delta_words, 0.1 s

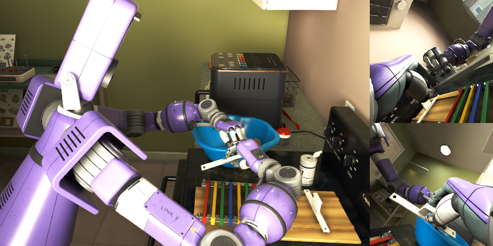R 141 536 924, -37 59 71, -30 -80 51, 1, tips 15 37 124, 23 54 125, 6 54 125, -10 41 58. L 169 547 969, 32 72 -62, -33 70 64, 1, tips 15 -39 124, 23 -55 126, 6 -55 125, -10 -42 56. Base. Camera 693, 0 41 91, 100 0 0

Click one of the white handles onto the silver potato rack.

R right 0 tipaway 0 close 1t501513496i499493497m500495498r500501498 L right 0 close 1t502485495i499508497m500507497r500499500 B500500500
